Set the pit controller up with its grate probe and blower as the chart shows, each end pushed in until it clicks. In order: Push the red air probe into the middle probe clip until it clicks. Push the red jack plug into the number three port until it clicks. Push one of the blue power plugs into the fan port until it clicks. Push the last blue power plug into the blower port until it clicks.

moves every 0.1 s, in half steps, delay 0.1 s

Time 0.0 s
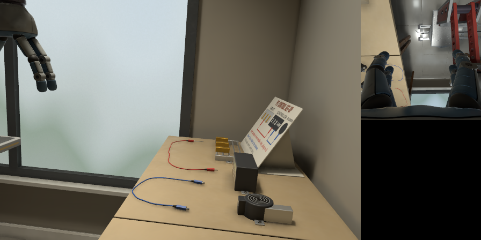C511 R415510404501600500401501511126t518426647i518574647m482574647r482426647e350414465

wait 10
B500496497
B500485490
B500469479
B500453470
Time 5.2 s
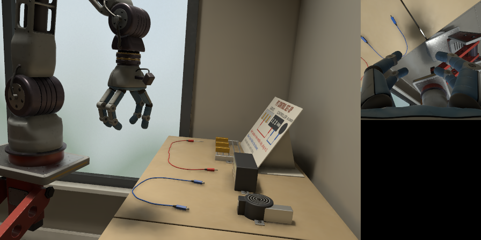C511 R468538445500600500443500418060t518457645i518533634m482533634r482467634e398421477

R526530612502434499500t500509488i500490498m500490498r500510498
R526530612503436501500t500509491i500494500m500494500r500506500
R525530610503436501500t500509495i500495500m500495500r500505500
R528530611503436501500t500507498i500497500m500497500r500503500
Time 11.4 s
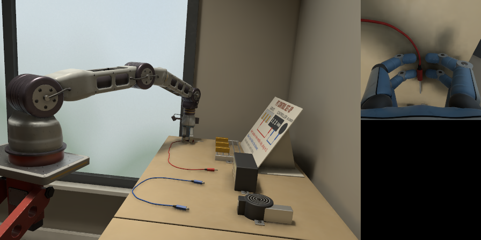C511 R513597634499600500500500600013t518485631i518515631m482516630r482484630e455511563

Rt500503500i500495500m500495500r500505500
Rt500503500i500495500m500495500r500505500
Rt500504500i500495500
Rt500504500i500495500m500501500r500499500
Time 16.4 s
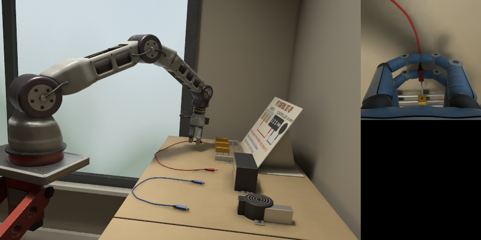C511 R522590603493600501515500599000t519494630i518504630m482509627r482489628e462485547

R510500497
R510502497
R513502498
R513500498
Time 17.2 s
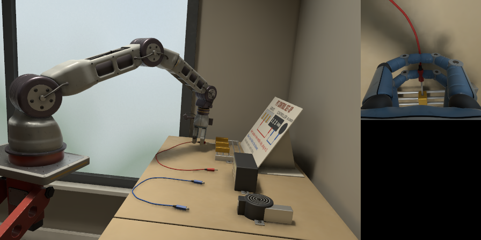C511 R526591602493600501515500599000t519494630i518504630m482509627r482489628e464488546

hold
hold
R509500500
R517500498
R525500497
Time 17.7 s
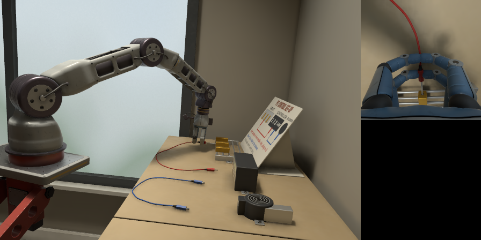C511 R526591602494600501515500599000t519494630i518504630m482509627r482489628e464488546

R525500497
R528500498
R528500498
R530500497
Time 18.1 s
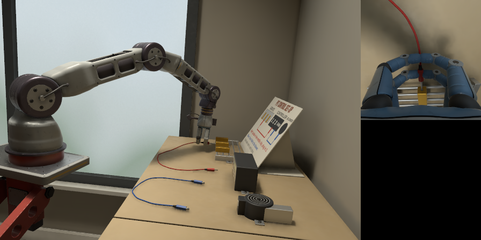C511 R531591602493600501515500599000t519494630i518504630m482509627r482489628e467494546

R528500498
R531498496t500522481
R531498496
R525498497
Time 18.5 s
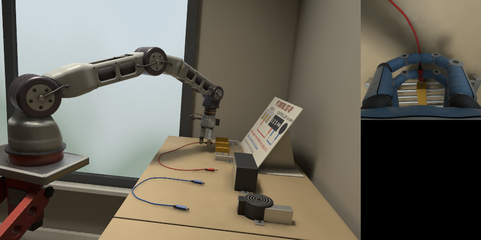C511 R534591601494600501515500599000t519494630i518504630m482509627r482489629e468497546

R523498498
R521500497
R514500497
R513500498
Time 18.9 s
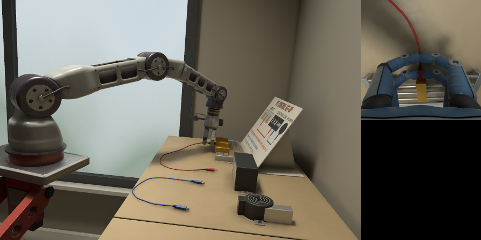C511 R538591601493600500515500599000t519494630i518504630m482509627r482489629e470501545

hold
hold
R506498499r500532474
R502498499
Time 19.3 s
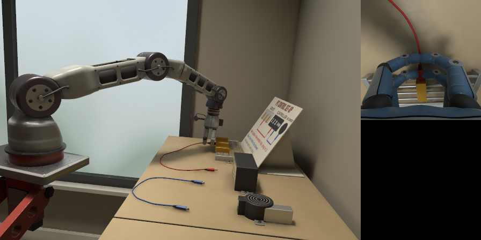C511 R538591601494600500515500599000t519494630i518504630m482509627r482489629e470500545

R497500499
R497500499
hold
hold
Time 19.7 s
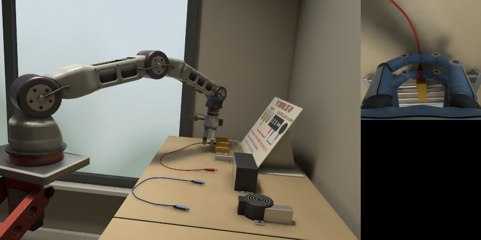C511 R537591601494600501515500599000t519494630i518504630m482509628r482489629e470499545

hold
hold
R498500501
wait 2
Rt500519484i500471473m500473479r500529477
Rt500507493i500486488m500486491r500516490
Rt500491500i500508499m500505501r500497500
Rt500485502i500516501m500512503r500490502
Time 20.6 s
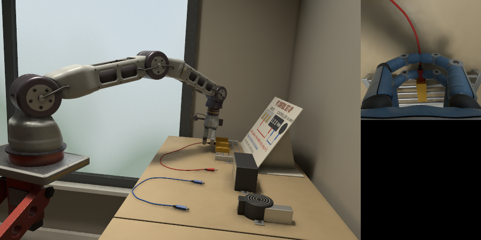C511 R537591601494600501515500599000t519491629i518506629m482510628r482488629e470499545

Rt500485502i500518501m500513503r500489501
Rt500491501i500512502r500491501
Rt500498499i500504500m500503500r500497500
hold
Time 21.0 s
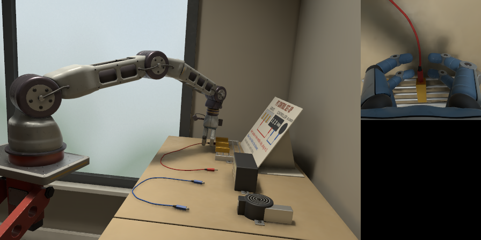C511 R537591601494600501515500599027t519478630i518521630m482522630r482478630e470499545

Rt500501500m500499500r500501500
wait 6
R502500499
hold
hold
hold
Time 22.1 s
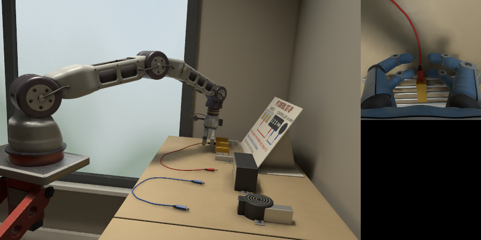C511 R537591601494600501515500599027t519479631i518521630m482521631r482479630e470499545

R495482498
R488464493
R467456478500498500500
R451468459500496500500
R444484431499494498500
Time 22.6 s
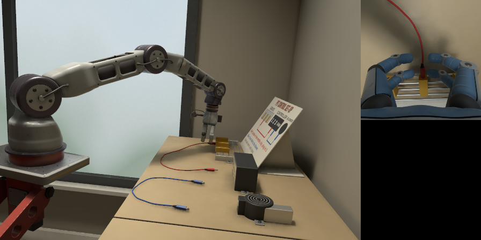C511 R533585598494600501514500599027t519479631i518521630m482521631r482479630e466486543

R453498409501492497500
R470506392499492498500
R488506388499492498500
R500508386499492498500
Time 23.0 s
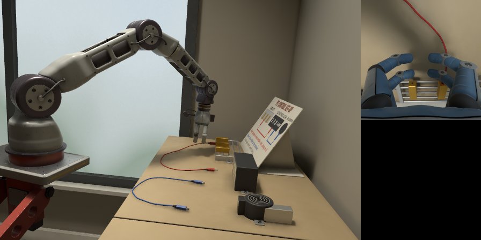C511 R525584580496600501509500600027t519479631i518521630m482521631r482479630e462469532

R506506386500494500500
R507506387500494500500
R508506389499494498500
R506506395499494498500
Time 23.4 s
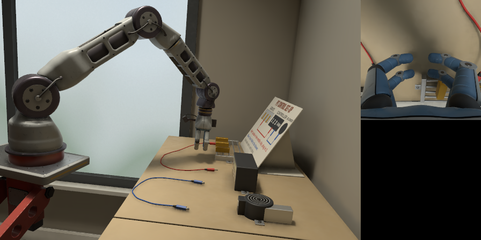C511 R526585558497600501504499600027t519479631i518521630m482521631r482479630e464462521

R507506401499494498500
R506506412499494498500
R505504424
R504504440497496499500
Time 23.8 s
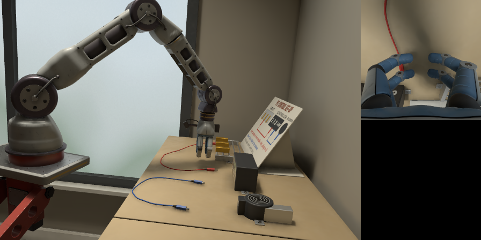C511 R527587538498600501500499600027t519479631i518521630m482521631r482479630e465458512

R503502452
R503502465500498500500
R501502475
R500502487
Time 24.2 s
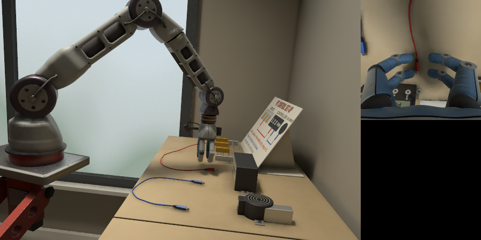C511 R528587529498600500499500600027t519479631i518521630m482521631r482479630e465457507

hold
hold
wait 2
R504518500
R508536498
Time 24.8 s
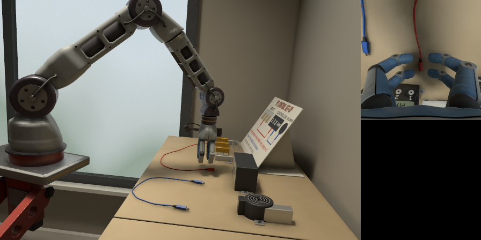C511 R528587528498600500499500600027t519479631i518521630m482521631r482479630e466457507

R508548498
R504542500
R503534501
R502522499
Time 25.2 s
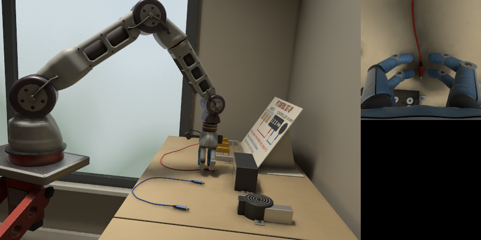C511 R529596528498600500499500600027t519479631i518521630m482521631r482479630e470463509

R502512499
hold
R500504500498500501500
Rr500500501
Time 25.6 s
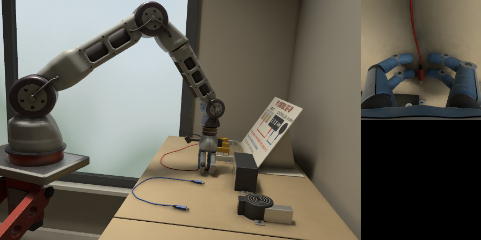C511 R529597528498600500499500600027t519479631i518521630m482521630r482479630e470463509

hold
R500504500500500500500
hold
Rm500501502
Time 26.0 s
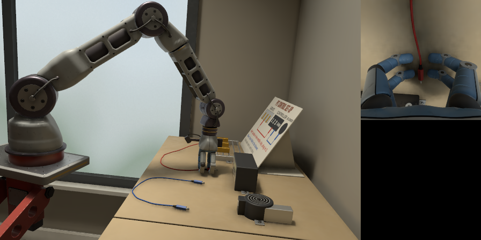C511 R529597528499600500499500600027t519479631i518521630m482521630r482479630e470463509

Rt500503500i500497500m500497501r500503501
Rt500505500i500495500m500496501r500504501
Rm500496501r500505501
Rt500503500i500495500m500496500r500505500
Rt500503500i500495500m500495500r500505500
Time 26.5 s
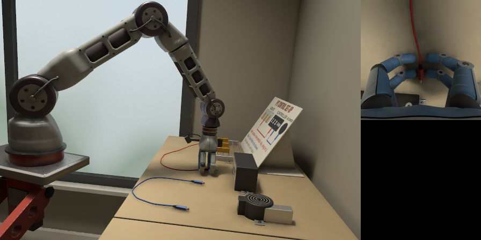C511 R529597528499600500499500600017t519484631i518516630m482517630r482484630e470463509

Ri500495500r500505500
Rt500503500i500495500m500496501r500504501
Rt500503500i500495500m500496501r500504501
Rt500504500i500495500r500500501
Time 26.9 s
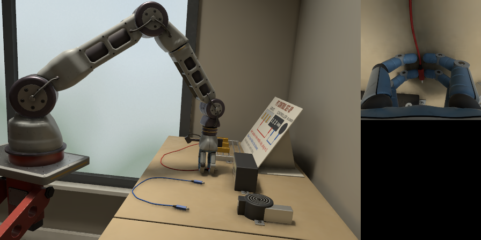C511 R529597528499600500499500600007t519487631i518510630m482513630r482488630e470463509

Rt500504500i500495500m500501500r500499500
Rt500504500i500495500
Rt500504500i500495500
Rt500504500i500495500
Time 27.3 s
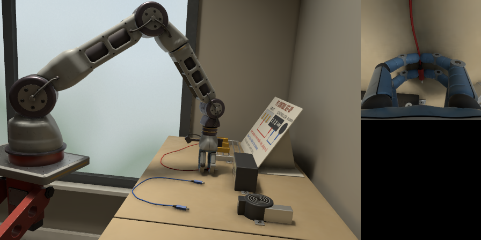C511 R529597528499600500499500600000t519491631i518506631m482513630r482487630e470463509

Rt500505500i500497500
Rt500505497i500492495m500493497r500507497
Rt500514489i500479483m500479487r500521486
Rt500521481i500469470m500470475r500531474
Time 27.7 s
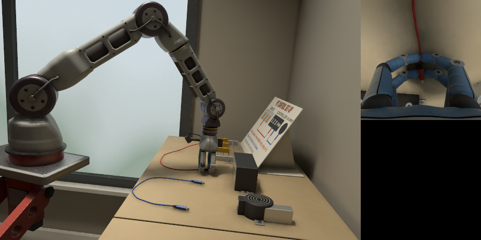C511 R529598528498600500499500600000t519493630i518505630m482511629r482489629e471464509

Rt500522480i500467468m500469473r500532472
R500498500t499521482i500468470m500470475r500531474
R500490500m500470477
R500480500
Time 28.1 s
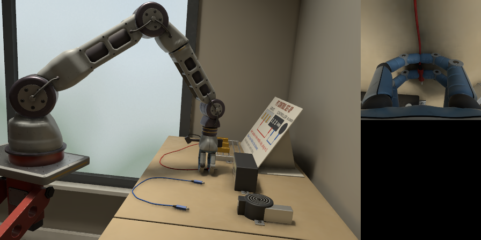C511 R529597528498600500499500600000t518494629i518504629m482510627r482490628e470463509

R500472500
R500472500
R500474500
R500480500
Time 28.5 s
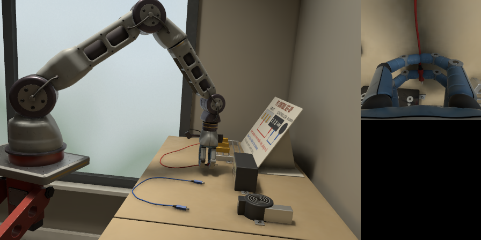C511 R529592528498600500499500600000t518493629i518504629m482510627r482490628e468460508

R500488500
R500494500
hold
hold
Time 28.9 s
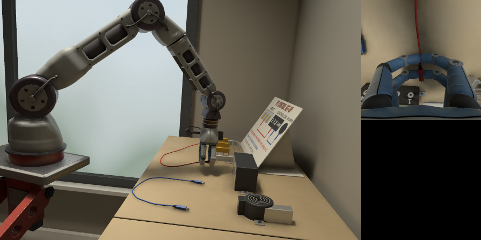C511 R529590528498600500499500600000t518493629i518504629m482510627r482490628e467459508

hold
R501500479501504502500
R504500458501510502500
R508500434499516503500
R511500426500518504500
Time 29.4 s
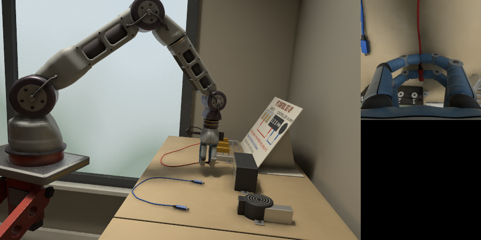C511 R529590524498600500502500600000t518493629i518504629m482510627r482490628e468459505

R514500424500520504500
R517500434500520504500
R517502449499514503500
R520504459
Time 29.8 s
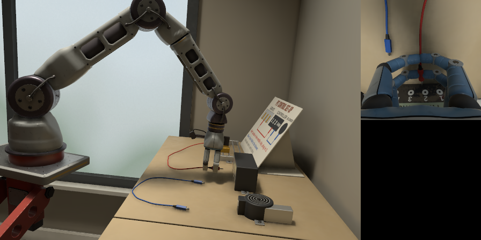C511 R532590509494600501516500599000t518493629i518504629m482510627r482490628e471460496

R519504475
R517506485
hold
hold
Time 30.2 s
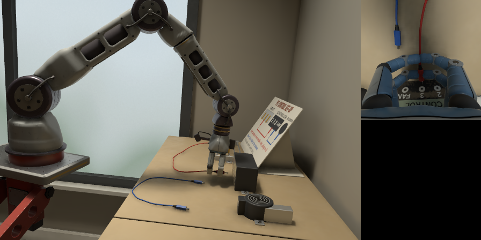C511 R535591504494600501517500598000t518493629i518504629m482510627r482490628e472461494

hold
hold
hold
R506500499
R511500499
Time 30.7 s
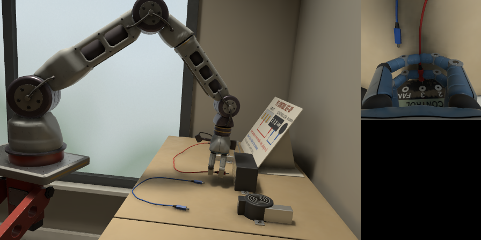C511 R536591504494600500517500598000t518493629i518504629m482510627r482490628e473462494

R513502498
R513500498
R513500500
R513500500
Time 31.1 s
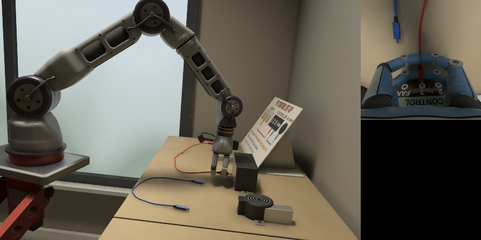C511 R538591503494600500517501598000t518493629i518504629m482510627r482490628e474463494

R515502499
R516500497
R517500498
R520498499
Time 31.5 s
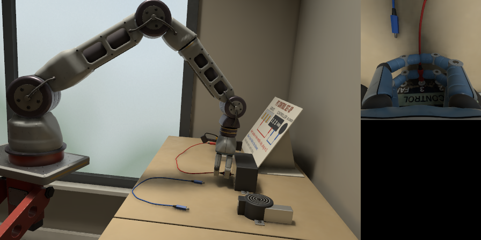C511 R541591503494600500517501598000t518493629i518504629m482510627r482490628e475465494

R521498498
R523498498m500471477
R521498498
R517498498
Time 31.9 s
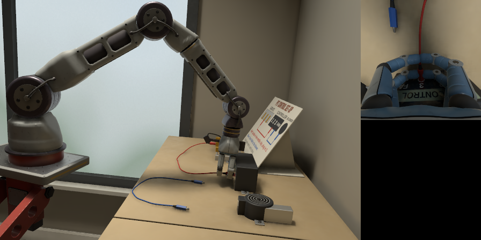C511 R543592503494600500517501599000t518493629i518504629m482509627r482490628e476467494

hold
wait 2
R509498500
R503498501
R500498500
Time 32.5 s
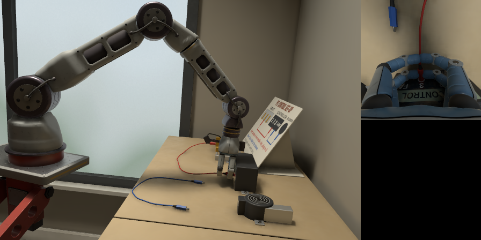C511 R543592503495600500517501599000t518493629i518504629m482510627r482490628e476466494

R498498501
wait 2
Ri500469471r500530475
Rt501514489i500478481m500479486r500523484
Rt501499497i500498495m500496497r500505496
Rt500487501i500515501m500510503r500491502
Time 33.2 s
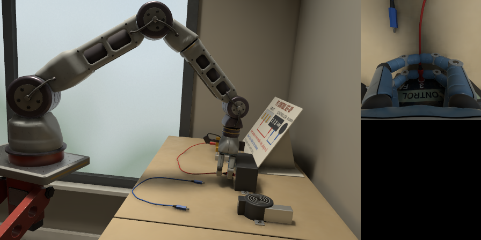C511 R543591503494600500517500598000t518493629i518504629m482510627r482490628e476466494

Rt500486501i500517501m500512503r500489502
Rt500487502i500517502m500512503r500489502
Rt500496501i500508501m500506501r500494501
Ri500502500m500501500r500499500
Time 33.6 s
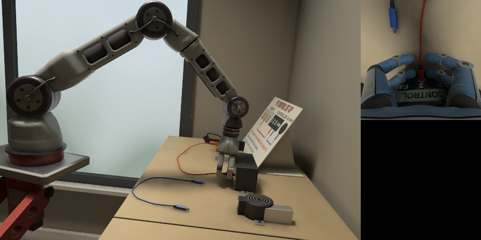C511 R543591503494600501517500598027t518478630i518521630m482521631r482479631e476466494

Ri500499500
hold
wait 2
R496482500
R487466500
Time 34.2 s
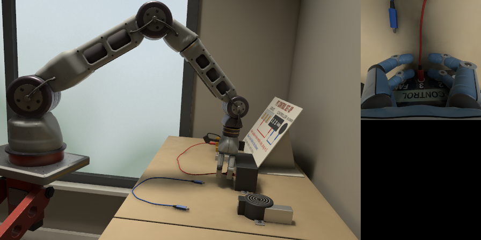C511 R543591503494600500517501598026t518479631i518521630m482521631r482479631e476466494

R464458500502502499500
R440468500500504500500
R421482494499504498500
R417498489499506498500
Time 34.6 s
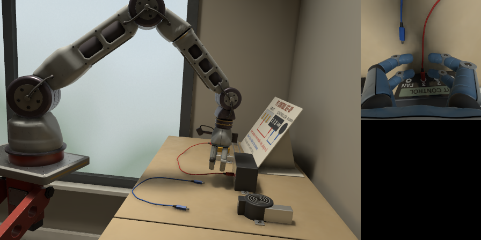C511 R533584503495600501519500598026t518479631i518521630m482521631r482479631e468455493

R421508480501508497500
R432512480499508498500
R447510479499508498500
R458510483499506498500
